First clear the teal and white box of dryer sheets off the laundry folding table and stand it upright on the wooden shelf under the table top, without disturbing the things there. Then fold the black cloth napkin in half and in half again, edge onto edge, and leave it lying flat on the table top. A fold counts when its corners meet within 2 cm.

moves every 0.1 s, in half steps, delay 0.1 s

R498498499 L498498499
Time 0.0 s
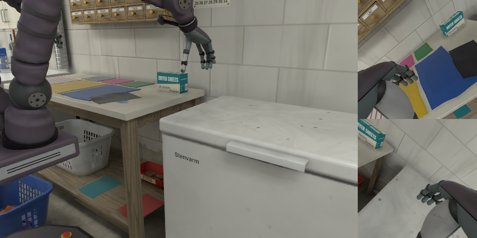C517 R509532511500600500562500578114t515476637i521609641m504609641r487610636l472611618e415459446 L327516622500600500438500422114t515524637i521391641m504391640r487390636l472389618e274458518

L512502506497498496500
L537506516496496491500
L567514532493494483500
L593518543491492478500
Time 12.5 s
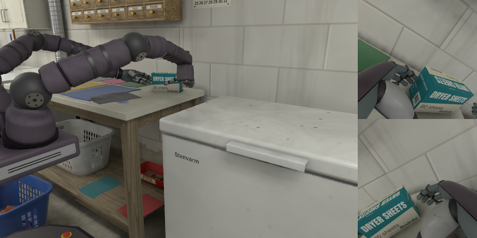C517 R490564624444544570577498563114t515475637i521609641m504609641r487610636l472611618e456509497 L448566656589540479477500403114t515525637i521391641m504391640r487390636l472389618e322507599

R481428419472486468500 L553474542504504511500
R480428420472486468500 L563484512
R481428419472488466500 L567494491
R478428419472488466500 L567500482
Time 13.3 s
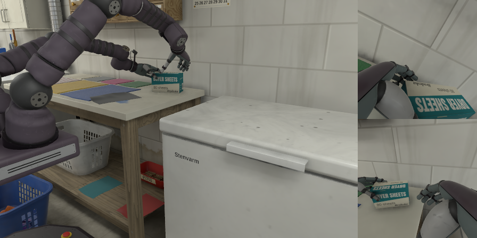C517 R484541595461583540564493576114t515475637i521609641m504609641r487610636l472611618e433472482 L469562662585547476473500404114t515525637i521391641m504391640r487390636l472389618e351511589

R475430420470488467500 L504498497
R474432422470488467500
R476432423472486468500
R476434423472486468500
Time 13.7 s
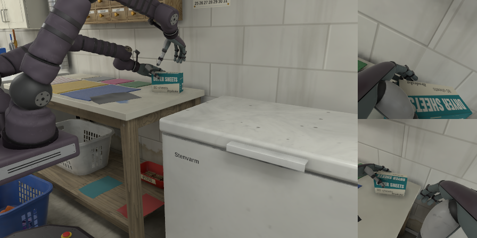C517 R481532582474593525558494581114t515475637i521609641m504609641r487610636l472611618e425465476 L470562662585547477474500404114t515525637i521391641m504391640r487390636l472389618e352511589

R475436425473486469500
R475440429475488469500
R481450441479490476500
R485462454483492480500
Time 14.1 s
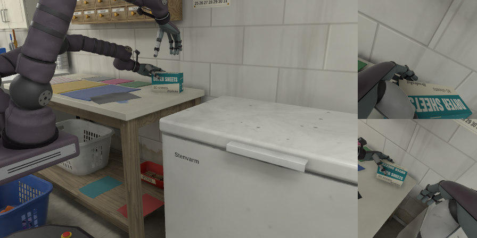C517 R478521568491599508551497586114t515475637i521609641m504609641r487610636l472611618e417460466 L470562662585547477474500404114t515525637i521391641m504391640r487390636l472389618e352511589

R491478473
hold
R496496496
R496498498498500499500
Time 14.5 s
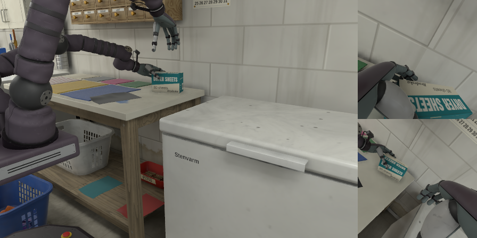C517 R477517562499600501548499588114t515475637i521609641m504609641r487610636l472611618e414458461 L470562662585547477474500403114t515525637i521391641m504391640r487390636l472389618e352511589

hold
hold
hold
hold
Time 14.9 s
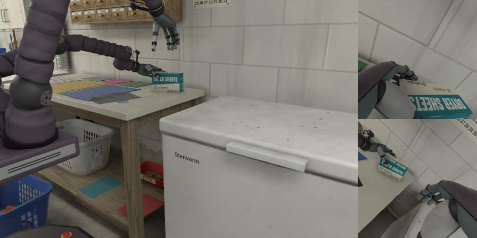C517 R477517562500600500548500588114t515475637i521609641m504609641r487610636l472611618e414458461 L470562662585547477474500403114t515525637i521391641m504391640r487390636l472389618e352511589

hold
R497498501 L497500501
hold
hold
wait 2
